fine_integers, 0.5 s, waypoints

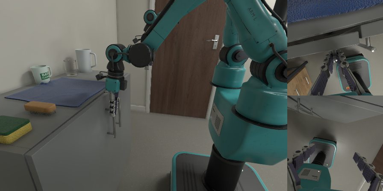R 477 -145 877, 0 0 -100, 0 -100 0, 116. L 585 147 728, 11 0 -99, -2 -100 0, 11. Camera 353 693 1044, 16 -91 -37, -98 -19 3
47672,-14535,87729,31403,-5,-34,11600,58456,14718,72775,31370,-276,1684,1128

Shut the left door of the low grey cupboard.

47565,-14517,87773,31406,-4,-5,11598,59055,14603,72917,31389,-28,1686,4240
